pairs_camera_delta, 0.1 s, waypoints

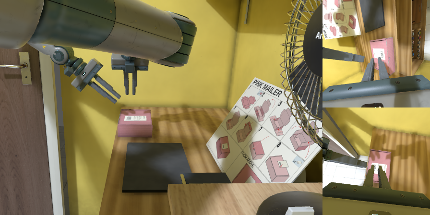R -121 -65 1017, -8 70 71, 100 2 9, 15. L -183 -38 1037, 73 63 26, -68 71 17, 14. Base. Camera 416, 5 -95 -30

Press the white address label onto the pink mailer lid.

R: position x=+0 y=+1 z=+0 rotation rx=+0.0 ry=-0.2 rz=-0.4 | L: position x=+0 y=+0 z=+0 rotation rx=+0.1 ry=+0.0 rz=-0.2 | base forward=+0 left=+0 turn_left=+0.0
